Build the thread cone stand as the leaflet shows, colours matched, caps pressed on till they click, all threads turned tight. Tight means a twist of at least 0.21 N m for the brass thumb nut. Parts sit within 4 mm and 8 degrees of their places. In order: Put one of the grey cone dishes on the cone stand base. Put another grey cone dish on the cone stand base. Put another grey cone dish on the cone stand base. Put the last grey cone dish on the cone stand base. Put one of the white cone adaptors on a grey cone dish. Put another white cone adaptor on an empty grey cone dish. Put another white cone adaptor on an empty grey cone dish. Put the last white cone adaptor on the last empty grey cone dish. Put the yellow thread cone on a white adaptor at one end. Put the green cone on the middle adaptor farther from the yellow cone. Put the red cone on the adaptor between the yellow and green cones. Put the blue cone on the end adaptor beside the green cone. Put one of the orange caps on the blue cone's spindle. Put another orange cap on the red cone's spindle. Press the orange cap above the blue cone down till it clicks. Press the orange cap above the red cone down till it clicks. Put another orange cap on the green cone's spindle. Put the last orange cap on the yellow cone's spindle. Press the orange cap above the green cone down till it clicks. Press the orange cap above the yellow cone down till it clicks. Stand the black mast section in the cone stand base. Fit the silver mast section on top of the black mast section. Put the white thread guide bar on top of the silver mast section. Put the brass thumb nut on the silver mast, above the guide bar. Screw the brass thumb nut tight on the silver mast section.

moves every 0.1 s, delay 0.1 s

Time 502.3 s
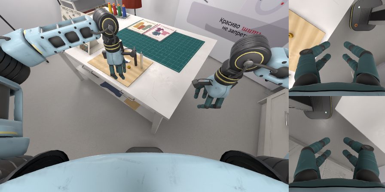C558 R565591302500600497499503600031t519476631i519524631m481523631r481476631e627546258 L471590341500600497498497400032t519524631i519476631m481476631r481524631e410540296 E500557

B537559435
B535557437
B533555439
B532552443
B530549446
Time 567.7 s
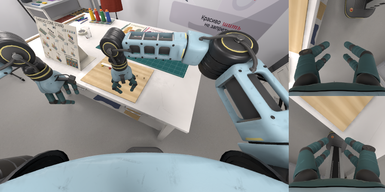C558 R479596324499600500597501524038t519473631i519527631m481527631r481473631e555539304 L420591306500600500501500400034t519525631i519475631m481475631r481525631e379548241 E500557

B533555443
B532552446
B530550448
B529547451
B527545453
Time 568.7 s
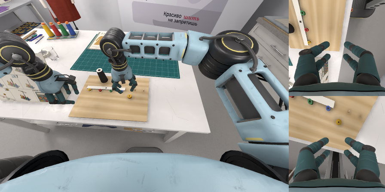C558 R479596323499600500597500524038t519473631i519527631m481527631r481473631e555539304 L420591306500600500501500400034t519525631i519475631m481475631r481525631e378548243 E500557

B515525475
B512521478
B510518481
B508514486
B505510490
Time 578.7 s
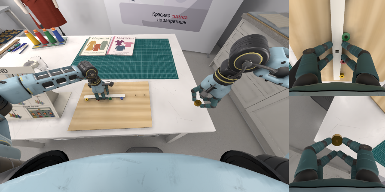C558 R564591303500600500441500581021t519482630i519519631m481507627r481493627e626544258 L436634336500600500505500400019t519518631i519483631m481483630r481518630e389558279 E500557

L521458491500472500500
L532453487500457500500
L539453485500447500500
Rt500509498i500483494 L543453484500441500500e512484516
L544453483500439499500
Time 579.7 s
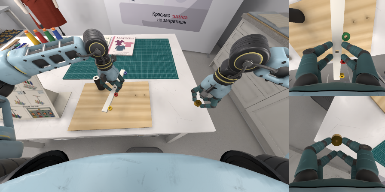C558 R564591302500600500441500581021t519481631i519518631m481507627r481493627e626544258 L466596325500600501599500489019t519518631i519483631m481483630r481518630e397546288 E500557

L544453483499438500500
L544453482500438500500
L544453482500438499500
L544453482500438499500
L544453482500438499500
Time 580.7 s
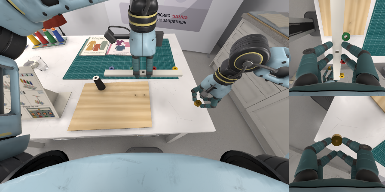C558 R564591302500600500441500581021t519481631i519518631m481507627r481493627e626544259 L502558312499600501494499600019t519518631i519483631m481483630r481518630e428520297 E500557

L506491496
hold
hold
L499500499500500500500
hold
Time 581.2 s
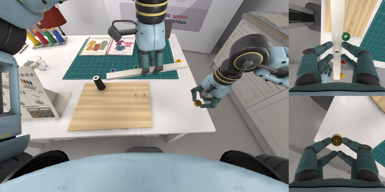C558 R564591302500600500441500581021t519481631i519518631m481507627r481493627e626544258 L505554311499600501479499598019t519518631i519483631m481483630r481518630e432516296 E500557

B500499501
B498494505
B494487512
L500499498 B491480519
B489473525
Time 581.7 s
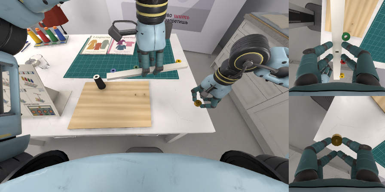C558 R564591302500600499441500581021t519481631i519518631m481507627r481493627e626544257 L505555311500600500479499598019t519518631i519483631m481483630r481518630e433516296 E500557

B486467531
B484461537
B482455541
B481450546
B479446550
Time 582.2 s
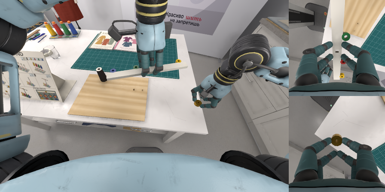C558 R564591302500600500441500581021t519481631i519518631m481507627r481493627e626544258 L505554311499600501479499598019t519518631i519483631m481483630r481518630e433516296 E500557

B478442554
B476438556
B475436559
B475434560
B475434561
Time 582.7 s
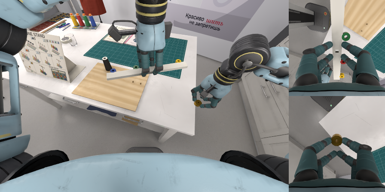C558 R564591303500600500441500581021t519481631i519518631m481507627r481493627e623544257 L505554311499600501479499598019t519518631i519483631m481483630r481518630e431516299 E500557

B475434561
B476434561
Rt500510496i500484494 B476435560
B476438558
B477441555
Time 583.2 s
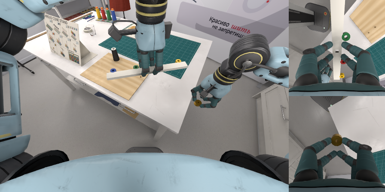C558 R564591303500600500441500581021t519482631i519518631m481507627r481493627e623544258 L505555311499600501479499598019t519518631i519483631m481483630r481518630e431516299 E500557

B479444551
B480448547
B481453543
B483459538
B486465533
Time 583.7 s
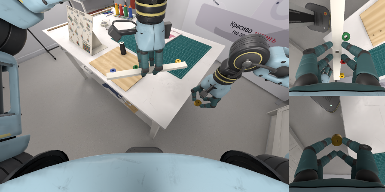C558 R564591303500600500441500581020t519482631i519518631m481507627r481493627e623544258 L505555311499600501479499598019t519518631i519483631m481483630r481518630e430516298 E500557

B488471527
B491478521
B494485515
B496491508
hold
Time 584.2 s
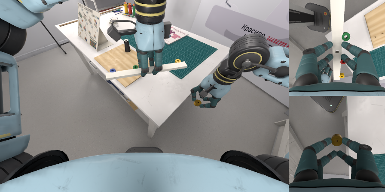C558 R563591303500600500441500581020t519482631i519518631m481507627r481493627e624544259 L505555311499600501479499598019t519518631i519483631m481483630r481518630e431516296 E500557

B500498501
B501496502
B501491504
Lt500494498i500511496 B502488505
B502485507
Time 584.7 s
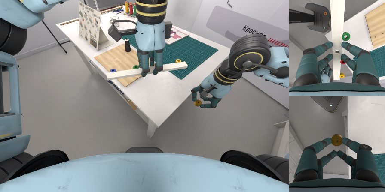C558 R564591302500600500441500581020t519482631i519518631m481507627r481493627e626544258 L505555311499600501479499598019t519518631i519483631m481483630r481518630e433516296 E500557

B502482508
B502479509
B503477510
B504474511
B504471513
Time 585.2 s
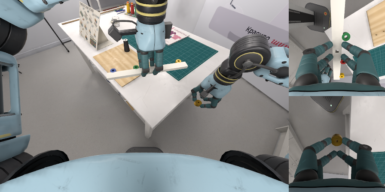C558 R564591303500600500441500581020t519482631i519518631m481507627r481493627e626544259 L505554311499600501479499598019t519518631i519483631m481483630r481518630e433516296 E500557

B504468514
B505465515
B505463516
B505461517
B506458518
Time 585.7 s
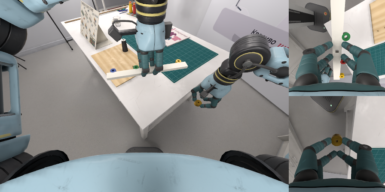C558 R564591302500600500441500581020t519482631i519518631m481507627r481493627e624544257 L505555311499600501479499598019t519518631i519483631m481483630r481518630e431516296 E500557

B507455519
B507453521
B506451522
B507449522
B508447523
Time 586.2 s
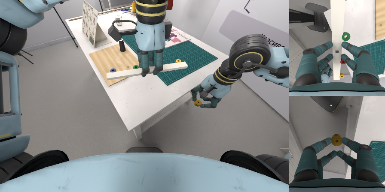C558 R564591302500600500441500581020t519482631i519518631m481507627r481493627e623544257 L505555311499600501479499598019t519518631i519483631m481483630r481518630e430516296 E500557

B508445524
B508443525
B508442526
B509440526
B509438527
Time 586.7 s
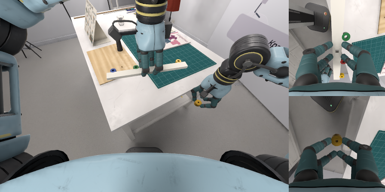C558 R564591303500600500441500581020t519482631i519518631m481507627r481493627e623544257 L505555311499600501479499598019t519518631i519483631m481483630r481518630e430516296 E500557

B509437527
B509436528
B510435528
B510434529
B510433529
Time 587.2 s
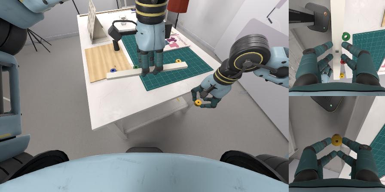C558 R564591303500600500441500581020t519482631i519518631m481507627r481493627e623544257 L505554311499600501479499598019t519518631i519483631m481483630r481518630e429516296 E500557

B510432530
B510432530
B510432530
B510431530
B511431530
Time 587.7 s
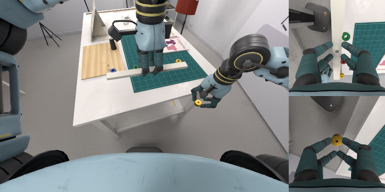C558 R564591303500600500441500581020t519482631i519518631m481507627r481493627e622544257 L505554311499600501479499598019t519518631i519483631m481483630r481518630e429516296 E500557

B511431530
B510431530
B510431531
B510431530
B510432530
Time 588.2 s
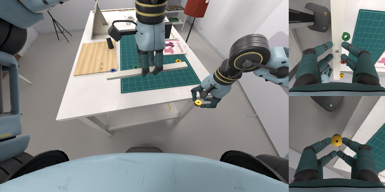C558 R564591303500600500441500581020t519482631i519518631m481507627r481493627e622544257 L505555311499600501479499598019t519518631i519483631m481483630r481518630e429516296 E500557

B510433529
B510434529
B510434529
B509435528
B509437528
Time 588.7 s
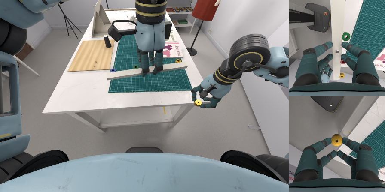C558 R564591303500600500441500581020t519482631i519518631m481507627r481493627e623544257 L505555311499600501479499598019t519518631i519483631m481483630r481518630e429516296 E500557

B509438527
B509439527
B509441526
B508443525
B508444524
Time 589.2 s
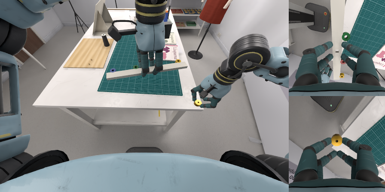C558 R564591303500600500441500581020t519482631i519518631m481507627r481493627e623544257 L505555311499600501479499598019t519518631i519483631m481483630r481518630e429516296 E500557

B508446523
B508448523
B507450522
B506452521
B506454520
